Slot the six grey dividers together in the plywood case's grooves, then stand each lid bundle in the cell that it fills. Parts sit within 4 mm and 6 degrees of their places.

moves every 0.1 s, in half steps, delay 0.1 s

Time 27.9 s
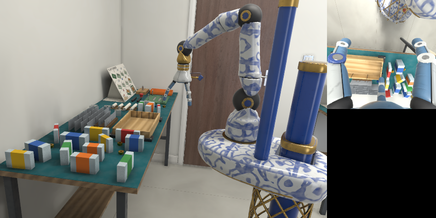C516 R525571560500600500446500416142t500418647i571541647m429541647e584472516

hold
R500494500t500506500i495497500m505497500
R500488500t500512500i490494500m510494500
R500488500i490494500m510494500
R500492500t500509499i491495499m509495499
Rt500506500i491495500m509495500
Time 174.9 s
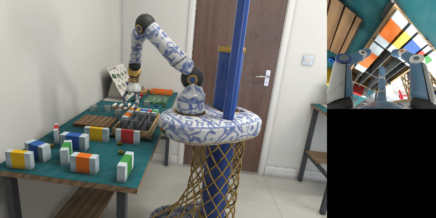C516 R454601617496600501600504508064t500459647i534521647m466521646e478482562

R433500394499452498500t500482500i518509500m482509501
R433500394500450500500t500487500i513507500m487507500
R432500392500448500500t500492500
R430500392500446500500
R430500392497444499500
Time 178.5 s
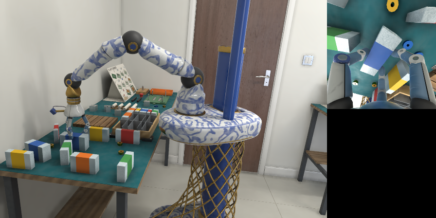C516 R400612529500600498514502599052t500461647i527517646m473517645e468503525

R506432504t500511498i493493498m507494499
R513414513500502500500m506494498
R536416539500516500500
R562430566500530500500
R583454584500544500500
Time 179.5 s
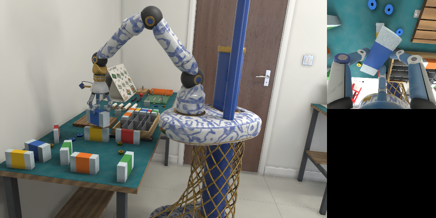C516 R428589559498600498566503575047t500461647i522516645m477516645e489475535

R596500597502572499500
R594500597502572499500
R594500597501568497500
R593500595499562498500
R590500592500556500500
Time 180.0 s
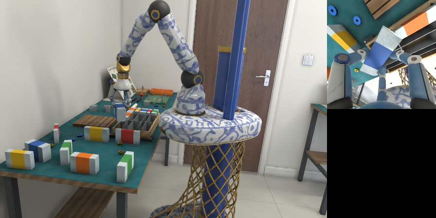C516 R450589582497600499596503527047t500461647i522516645m477516645e494470542

R583498584502548499500
R568502572501536497500
R556506559501524497500
R540512544501516497500
R526514527
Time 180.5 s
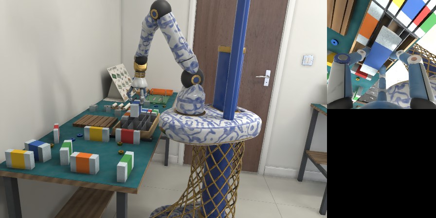C516 R470590604497600500599503488047t500461647i522516645m477516645e495469553

R512510511502504499500
R503504503
hold
hold
R502502506501498502500
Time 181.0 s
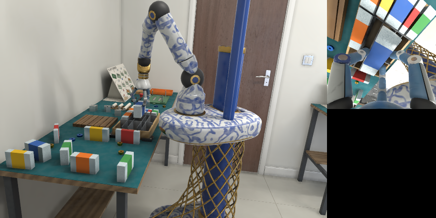C516 R472592606497600500599503485047t500461647i522516645m477516645e494470554

R505504509499498504500
R504510507
R503516503
R500520500
R499522498
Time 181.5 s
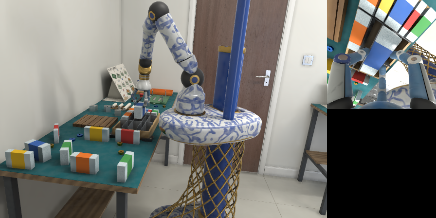C516 R473594608495600500599505486047t500461647i522516645m477516645e493470557

R500524500
R500524500
R500530500
R500536500
R502540499
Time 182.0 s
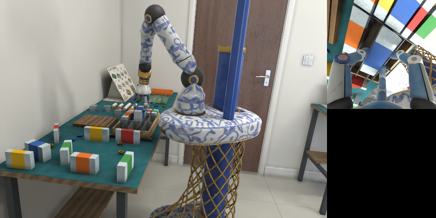C516 R473602608495600500599505486047t500461647i522516645m477516645e487475561

R500538500
R500530500
R500520500
R502510499
hold
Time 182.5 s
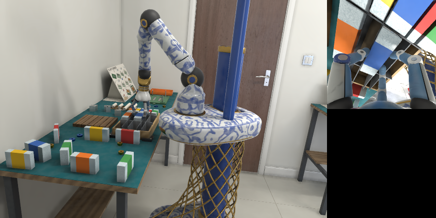C516 R473610608495600500599505486047t500461647i522516645m477516645e484478565

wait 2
R500500500t500505499i497497499m502497499
R502500499t500501500i499500500m501500500
R502496499t500499500i501500500m499500500
R500492500t500498500i502501500m498501500
R494476496500498500500t500498500i503501500m497501500
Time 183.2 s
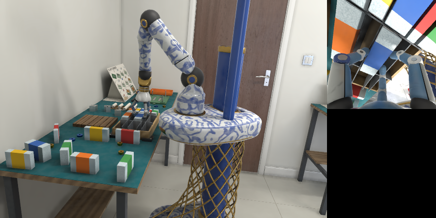C516 R473610608495600500599505486049t500459647i523517645m477517645e484478566

R485458486500494500500t500498500i503501500m497501500
R465454465500478500500t500493500i512505501m488505501
R443464443500460500500t500490499i516506501m485506501
R422480425502440499500t500493499m486505501
R408492415502424499500t500499499i509503500
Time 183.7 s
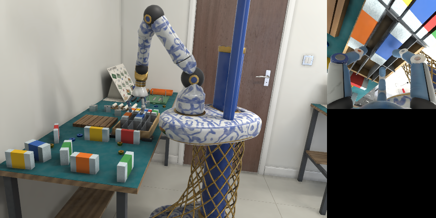C516 R465601599495600499600505507072t500451647i535522646m465522646e488473553

R404498408501412497500t500502500
R403500406499404498500m498501500
R403500406500402500500
R404498408500406500500
R410500412500416500500
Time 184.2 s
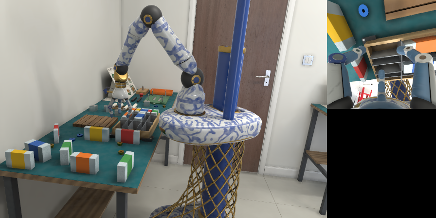C516 R440601574498600498563503578080t500452646i541524646m459524646e484477543

R416502418500428500500
R429504431500446500500
R441508444500462500500
R460516463498478501500
R478522480498488501500
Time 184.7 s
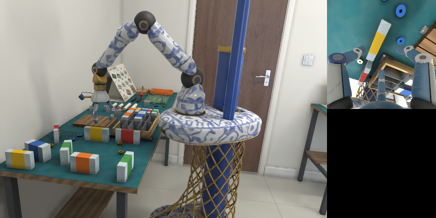C516 R421602555500600499515501599080t500452647i541524646m459524646e478485537

R491516492
hold
hold
R500498500
R500500500t500503500i498498500m502498500
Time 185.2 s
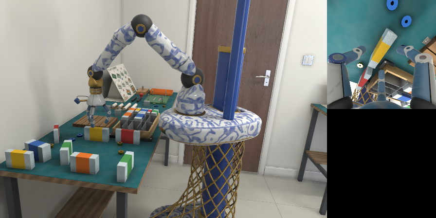C516 R420605553500600498512502599080t500452647i541524646m459524646e476486537

R501506502t500508500i493496500m507496500
R504514505t500512500i490494500m510494500
R501524504t500512500i490494500m510494500
R501530502t500512500i490494500m510494500
R500526500t500512500i490494500m510494500
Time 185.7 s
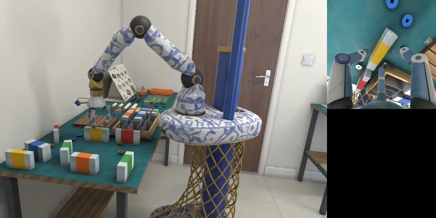C516 R420608554500600498512502599057t500464647i532518646m468518646e475487537

R502518499t500512500i490494500m510494500
R500508500t500511500i490494500m510494500
Rt500502500i496498500m506497500
Rt500499500i502500500m504497500
Rt500503499i498498499m501498499
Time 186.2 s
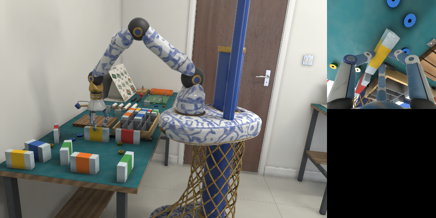C516 R420611554500600498512502599035t500474647i522514647m479513647e473490537

Rt500508498i494495498m504496498
R500498500t500512496i489493495m509493495
R500482500i489493495m511492495
R501462502t500511496i492493496
R503438503i495493498m506493497
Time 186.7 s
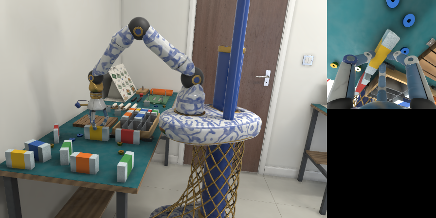C516 R420609554500600498512502599028t500475647i516513645m483513645e474489537

R509424509500504500500i495493497
R526420534500522500500
R547428558500544500500
R565450580500566500500
R573474592500580500500
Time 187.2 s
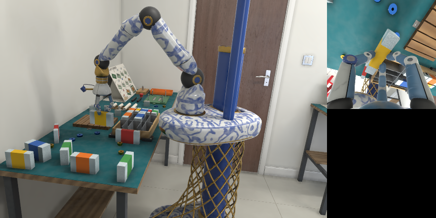C516 R427591563498600498533503594027t500475647i516512645m484513645e484478539

R576490595500590500500
R576496595500596500500
R575498593500598500500
R575500593500594500500
R570500589502584499500
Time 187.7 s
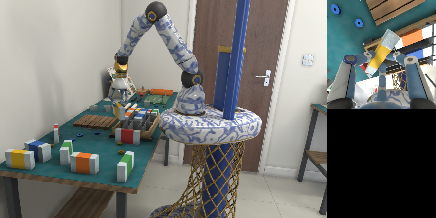C516 R448589590496600499595504532027t500475647i516512645m484513645e491472546

R565500582501572497500
R554504568499554498500
R544506557500538500500
R532512540502522499500
R520516523502512499500
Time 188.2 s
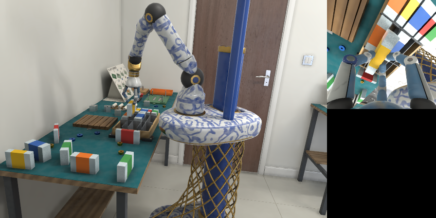C516 R460590606496600500599504488027t500475647i516512645m484513645e490472551

R508512510
hold
R500498500
hold
hold
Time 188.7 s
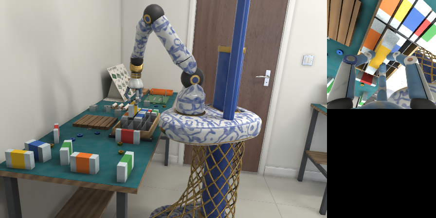C516 R462592608496600501599504485027t500475647i516512645m484513645e488474553

hold
R501502504499500503500
R503504508497500505500
R503510508
R501516504
R500520500
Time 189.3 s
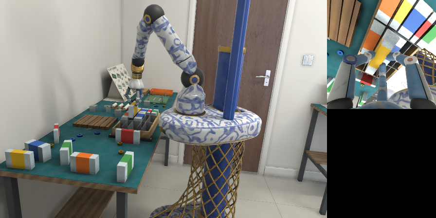C516 R462593609494600500599506485027t500475647i516512645m484513645e488474556

R500520500
R500522500
R500524500
R500528500
R500532500
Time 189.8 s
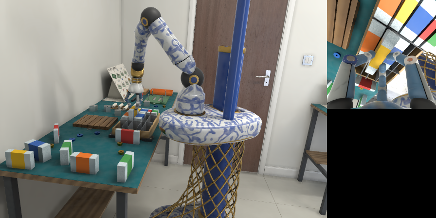C516 R462600609494600500599506485027t500475647i516512645m484513645e484477559

R500534500
R500530500
R500520500
R500510500
hold
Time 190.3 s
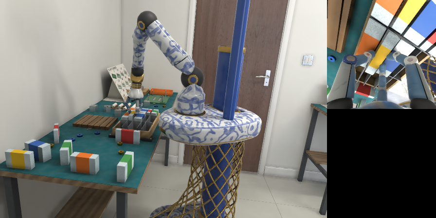C516 R462607609494600500599506485027t500475647i516512645m484513645e480480562

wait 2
R502500499t500505498i497497499m502496499
Rt500501500i499500500m501500500
R502496499t500499500i501500500m499500500
R501492497500498500500t500499500i502501500m498501500
R501478489500496500500t500498500i503501500m497501500
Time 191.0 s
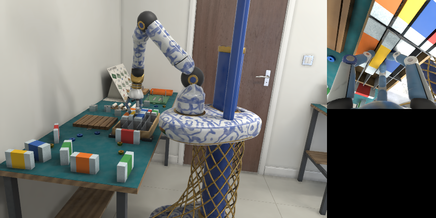C516 R462607609494600500599506485029t500474648i516513645m484513646e481480562

R501466477500490500500t500498499i503501500m497501500
R502468449500478500500t500493499i509503500m491504500
R501480422500464500500t500488499i514506501m486506501
R499492397498448501500t500485499i518508501m482508501
R499498384498434501500t500483500i519509501m481508501
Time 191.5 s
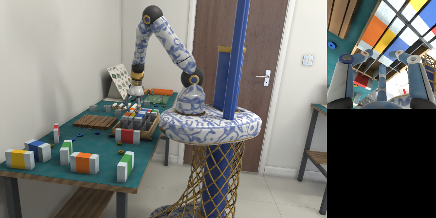C516 R462601596493600499600507506050t500464647i527517646m473518646e490472553

R501500377500422500500t500486500i516507501m485507501
R503500375500416500500i510505500m490505500
R503500375498410501500
R501500377498404501500
R500498380500402500500
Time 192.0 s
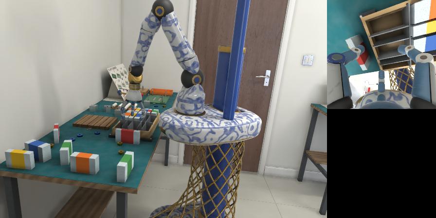C516 R463601567495600496575507565087t500448647i544526647m456526647e499467546

R498498380500402500500
R499500382498404501500
R500500386498404501500
R499498384500404500500
R500498380501404502500
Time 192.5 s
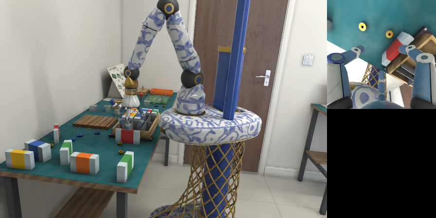C516 R464601536499600494496506600088t500448647i545526646m455526647e503466537

R501500377501406502500
R499500376501408502500
R498500374502412499500
R501500375502418499500
R501500384500430500500
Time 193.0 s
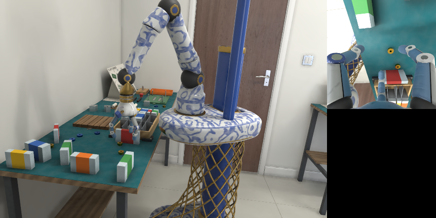C516 R465600504502600498423503563088t500448647i545526646m455526647e504470524

R501500394499442503500
R500504411499456503500
R501510428500470500500
R501518453500482500500
R500522475500490500500
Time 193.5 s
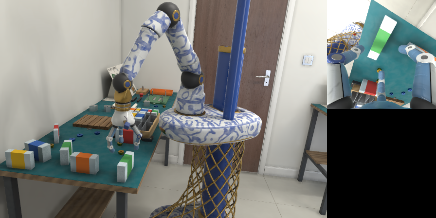C516 R466601478502600500402502519088t500448647i545526646m455526647e503476513

R499514490
R499504498498500501500
hold
hold
R505508496t500503500i498498500m502499500
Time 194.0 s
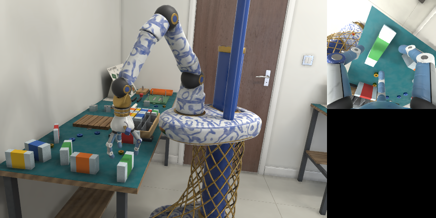C516 R466604475502600500401502515088t500448647i545526646m455526647e501478510

R509516495t500508500i493495500m507496500
R509526495t500512500i490494500m510494500
R506530498t500512500i489494500m510494500
R502526499t500512500i490494500m510494500
R500516500t500512500i490494500m511494500
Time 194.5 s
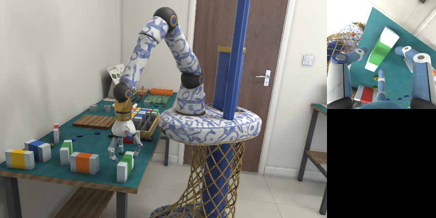C516 R467610474502600500401502515065t500460647i535520647m464521647e500482507

R500508500t500513500i490494500m511494500
Rt500511500i490494500m511494500
Rt500503500i499500500m505497500
Rt500500499i502500499m505496499
Rt500506498i496496498m504496498
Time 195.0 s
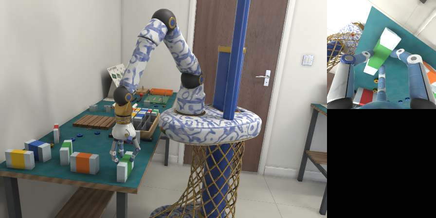C516 R467612474502600500401502515044t500471648i526516647m476516648e499482507

R500496500t500510497i491493497m507494497
R500480500t500513496i486492496m511492495
R498460501i489493496m511491495
R499438504t500512496i493493497
R500422513i494493497m507492496
R495418542
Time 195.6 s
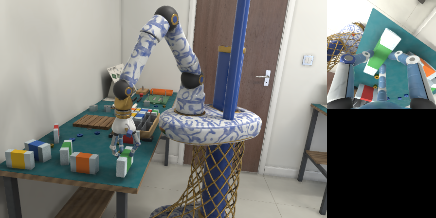C516 R467604474502600500401502515035t500472647i519515645m481515646e502478510

R489424575
R484450604
R485476619
R485494625501500497500
R485498627
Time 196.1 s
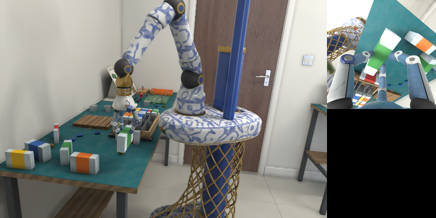C516 R464589494502600499401502515035t500472647i519515645m482515645e509467527

R491500630
R494500628
R501500628501500497500
R504500627
R511500627
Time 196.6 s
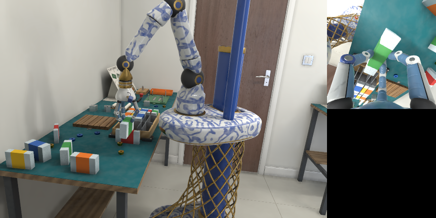C516 R461589531503600499401503515034t500472647i519515645m482515645e510463543

R515500628
R523500627
R529500625
R537500623
R540500621501500497500
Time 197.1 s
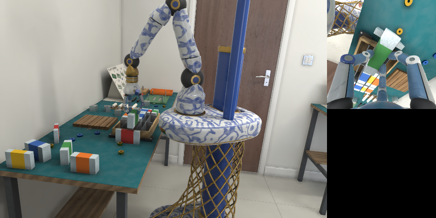C516 R466589560503600499401503515034t500472647i519515645m482515645e512461551

R546500620m505492497
R549500616
R553500607
R549500597
R544502582
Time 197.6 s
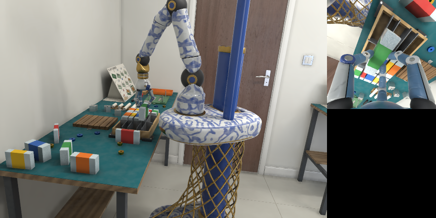C516 R477589591503600498401503515034t500472647i519515645m482515645e514462560

R535506566
R524512547
R516516528
R506512513
R501504504
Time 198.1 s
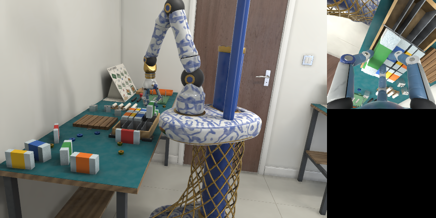C516 R486591606504600499401504515034t500472647i519515645m482515645e511463567

hold
hold
R501502497499500498500
R503506495497500499500
R503510495
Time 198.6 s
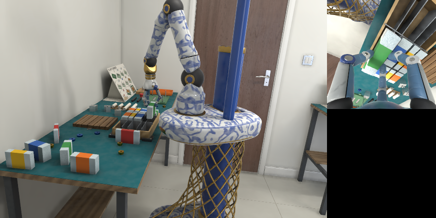C516 R486592606504600498401505515034t500472647i519515645m482515645e510464568

R501516497i495492497m504491498
R500520500
R500520500
R500522500i494493497m507493496
R502526499
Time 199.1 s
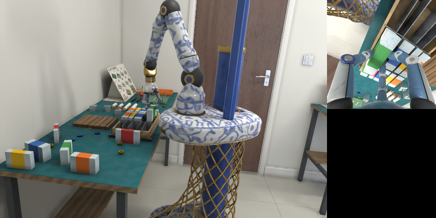C516 R486597606504600498401505515035t500472647i519515645m481514646e507465570

R500532500
R502536499
R500538500m505492497
R500538500500498500500
R501532502
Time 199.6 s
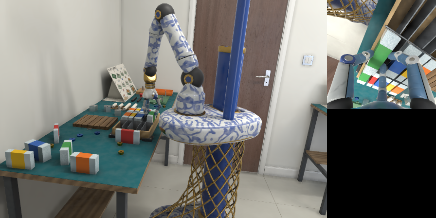C516 R486606606505600498401505515034t500472647i518515645m483515645e500470575

R500524500
R500512500
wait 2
Rt500506498i497496499m502496499
R498500501t500499500i500499500m501500500
R498498501i501500500m499500500
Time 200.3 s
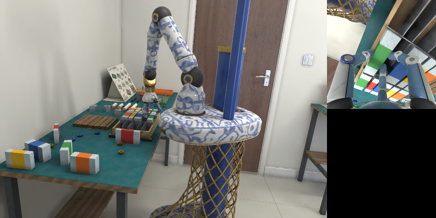C516 R486611606505600498401505514034t500471647i518515645m482515645e497473579

R499492498t500499500i502501500m498501500
R498478494t500499500i502501500m497501500
R493462485500496500500t500498500i503501500m497501500
R484458463500480500500t500493500i509504501m490504501
R472462440498460501500t500488499i514506501m485506501
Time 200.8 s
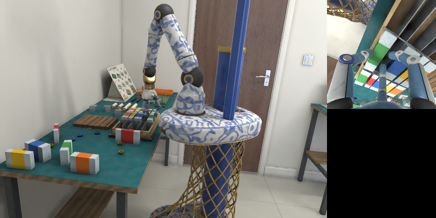C516 R485605604504600498401504511040t500468648i521516645m480516645e500470575

R461476414498438501500t500489499i515506501m484506501
R454490399498422501500
R453498396498412501500i507502500m494502500
R451498398498408501500m497500500
R451500398499406503500
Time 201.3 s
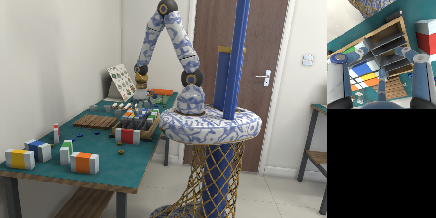C516 R474601580504600501414504449071t500456647i537522646m463522646e503465562

R453500398497408503500
R455500403497418503500
R460500410499430503500
R466506423499446503500
R471510438499462503500
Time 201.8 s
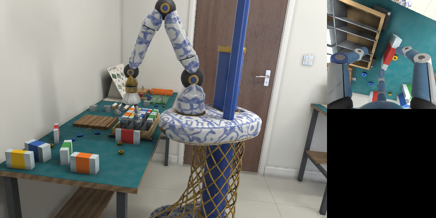C516 R462601553501600503474503403072t500456647i538522646m462522646e500467552

R480518460498478501500
R489520478
R497514491498498501500
hold
hold
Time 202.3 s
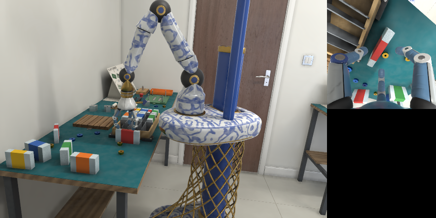C516 R460605546501600502485502401072t500456647i538522646m462522646e495469549

hold
R502506506t500503500i498499500m502499500
R504514507500502500500t500508500i493496500m507496500
R504524507t500512500i490494500m510494500
R501530504t500512500i490494500m510494500
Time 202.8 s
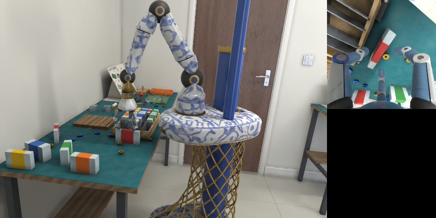C516 R460607547501600502484502401064t500461647i535521646m465520646e494470550

R500526500t500512500i490494500m510494500
R500516500t500512500i490494500m510494500
R502508499t500512500i490494500m510494500
Rt500511500i490494500m510494500
Rt500503500i491495500m504498500
